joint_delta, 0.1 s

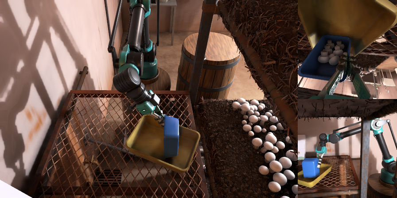R joints -86 24 107 37 85 -83, 109 653 1030, -60 13 -79, -23 -97 1, 2. Camera 180 1212 1714, 0 -72 -70, -100 -1 0

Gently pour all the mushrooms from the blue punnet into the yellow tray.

R518506518552512487498
